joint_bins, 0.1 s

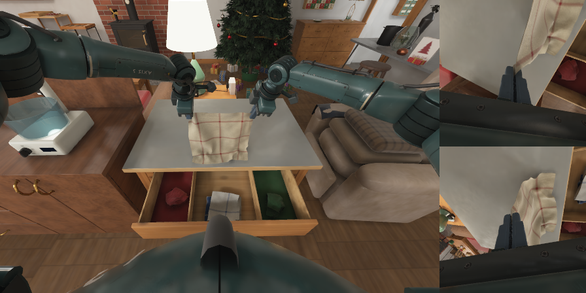R joints 89 29 -90 74 83 -66 -48, 634 -127 967, 36 20 -91, -93 -2 -37, 2. L joints 110 15 -125 72 -84 59 -32, 629 117 969, 38 8 -92, -92 -2 -38, 2. Torso joints 389. Base. Head 0 45. Camera 111 0 1319, 71 0 -71, 0 -100 0

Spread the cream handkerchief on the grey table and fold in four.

126 126 127 123 126 131 126 0 125 127 128 124 126 125 126 0 128 128 128 128 128 128
